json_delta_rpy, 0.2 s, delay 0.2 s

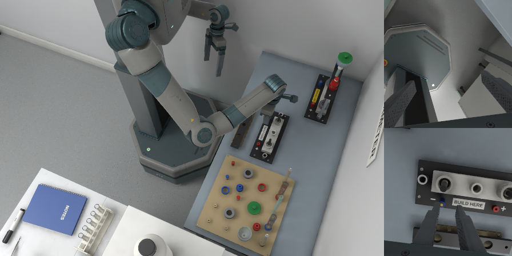R 530 -40 824, 1 0 -100, 0 -100 0, 30. L 200 117 837, 3 -39 -92, 71 -64 29, 128. Base. Camera 635 -850 2309, -24 38 -89, 91 41 -6

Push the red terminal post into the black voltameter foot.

{"right": {"position": {"x": -11.8, "y": -43.7, "z": 3.5}, "grip": 0.27}, "left": {"position": {"x": 0.0, "y": -0.4, "z": 0.0}}}
